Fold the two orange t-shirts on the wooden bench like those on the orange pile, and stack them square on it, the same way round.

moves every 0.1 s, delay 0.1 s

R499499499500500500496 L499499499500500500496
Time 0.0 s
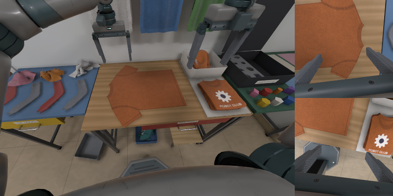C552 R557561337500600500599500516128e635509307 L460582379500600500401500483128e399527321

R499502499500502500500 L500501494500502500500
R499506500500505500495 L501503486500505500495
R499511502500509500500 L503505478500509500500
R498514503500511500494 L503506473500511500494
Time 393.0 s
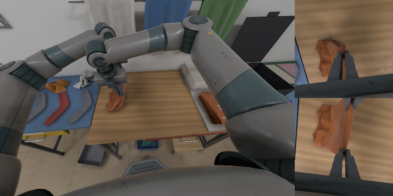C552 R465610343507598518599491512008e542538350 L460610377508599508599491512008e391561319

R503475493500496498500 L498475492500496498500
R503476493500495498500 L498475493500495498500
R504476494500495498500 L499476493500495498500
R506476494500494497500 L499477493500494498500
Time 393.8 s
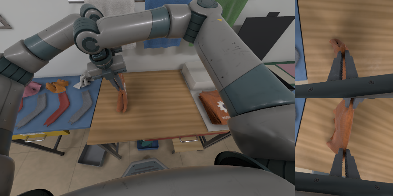C552 R469595340509597520595485527008e544527349 L459595373512599511595485527008e386554317

R513484498 L501484495
L501492497500495499500
hold
R501499499500499500500
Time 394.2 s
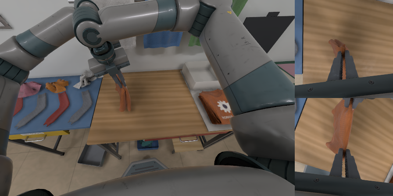C552 R472591340510597522592483535008e546524348 L459591372513598512592483535008e385552317

hold
R501499499
hold
hold
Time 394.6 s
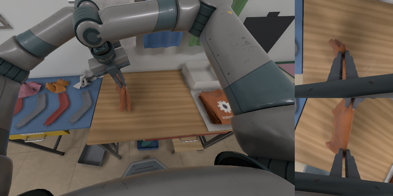C552 R472591340510597522592483536008e546524348 L459592372513598512592483535008e385552317

L500499499
hold
L500498499501499500500
R507493499501495499500 L501492496501494499500
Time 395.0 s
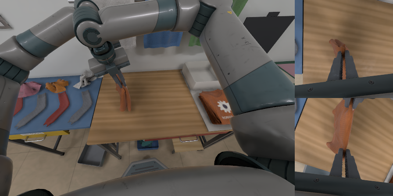C552 R472591340510597522592483536008e547524348 L459592372513598512592483536008e385552317

R514486499501488498500 L501485494501488498500
R520480500502483497500 L502480491502483497500
R523479501502481497500 L503479491502481496500
R523480503502481496500 L503481490502480496500
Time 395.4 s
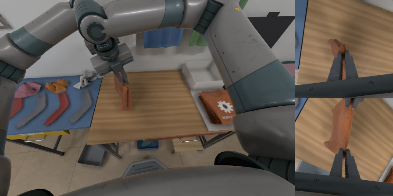C552 R478585341508596525583479553008e552520348 L459585369514598517583479552008e383550316

R521482504502481496500 L503483491502480497500
R520485504502481496500 L503484491502481497500
R518486505503482497500 L503485491503482497500
R518487505503483497500 L503486491503483497500
